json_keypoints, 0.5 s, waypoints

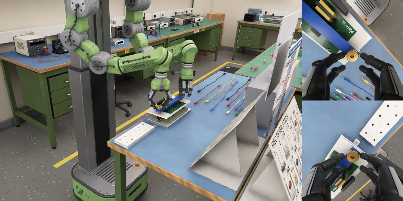R 421 -46 902, 0 0 -100, -78 -63 0, 36, tips 18 -27 147, 18 26 146, -18 26 147, -18 -26 146. L 445 173 902, 0 0 -100, -67 74 0, 36, tips 19 26 146, 18 -26 146, -18 -26 146, -18 26 146. Base. Camera 1042 -1012 1472, -52 74 -43, 81 58 3
{"right": {"points": [420.9, -46.1, 1022.0, 442.6, -28.4, 902.0, 398.9, -63.7, 902.1], "thumb": [18.1, -26.6, 146.6], "index": [18.4, 25.6, 146.5], "middle": [-18.4, 25.8, 146.6], "ring": [-18.4, -25.9, 146.4]}, "left": {"points": [444.5, 172.9, 1021.9, 426.1, 193.8, 901.9, 463.3, 152.4, 901.9], "thumb": [18.8, 25.6, 146.2], "index": [18.4, -26.1, 146.2], "middle": [-18.4, -26.0, 146.4], "ring": [-18.4, 25.8, 146.3]}, "base": [0.0, 0.0, 0.000]}

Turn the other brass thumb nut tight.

{"right": {"points": [414.0, -63.5, 1022.0, 407.7, -35.7, 902.1, 419.5, -91.4, 902.0], "thumb": [18.1, -26.9, 146.6], "index": [18.4, 25.5, 146.5], "middle": [-18.4, 25.4, 146.6], "ring": [-18.4, -25.9, 146.3]}, "left": {"points": [426.8, 177.3, 1021.9, 399.6, 170.3, 901.9, 453.9, 184.5, 901.9], "thumb": [18.8, 25.5, 146.2], "index": [18.4, -26.8, 146.3], "middle": [-18.4, -25.5, 146.4], "ring": [-18.4, 25.5, 146.4]}, "base": [0.3, 0.0, 0.000]}
